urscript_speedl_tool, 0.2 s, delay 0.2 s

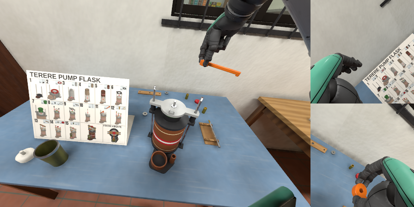R 181 104 370, 0 100 1, 17 -1 98, 21, tips 15 30 124, 24 64 125, 7 66 125, -10 43 56, -22 41 51. L -455 0 104, 10 93 34, -28 36 -89, 96, tips 15 12 123, 21 -106 124, 4 -106 125, -13 -107 122, -28 -104 102. Base. Head -19 27. Camera 471, 5 64 77, 100 -8 0

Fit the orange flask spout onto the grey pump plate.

speedl(in_tool([0.069, -0.129, -0.001, 0.00, -0.01, 0.91]), a=5) # right
rq_move(240) # right
set_thumb([0.000, 0.000, 0.000]) # right
set_index([0.000, 0.000, 0.000]) # right
set_middle([0.000, 0.000, 0.000]) # right
set_ring([0.000, 0.000, 0.000]) # right
set_little([0.000, 0.000, 0.000]) # right
speedl(in_tool([0.000, 0.000, 0.000, 0.00, 0.00, 0.00]), a=5) # left
rq_move(0) # left
set_thumb([0.000, 0.000, 0.000]) # left
set_index([0.000, 0.000, 0.000]) # left
set_middle([0.000, 0.000, 0.000]) # left
set_ring([0.000, 0.000, 0.000]) # left
set_little([0.000, 0.000, 0.000]) # left
set_base([0.000, 0.000, 0.00])
set_head([0.00, 0.00])
